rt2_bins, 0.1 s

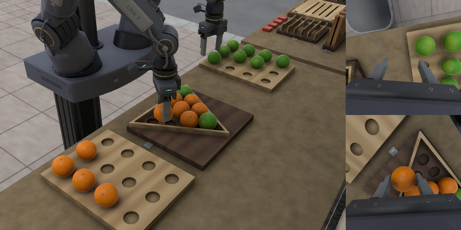R 432 -135 104, 0 -1 -100, -77 63 -1, 55. L 313 315 105, 1 0 -100, 25 97 0, 70. Base. Camera 952 -806 701, -48 66 -58, 79 61 3

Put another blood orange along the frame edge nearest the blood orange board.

0 125 138 124 128 128 128 133 126 142 126 129 128 135 94 128 128 128
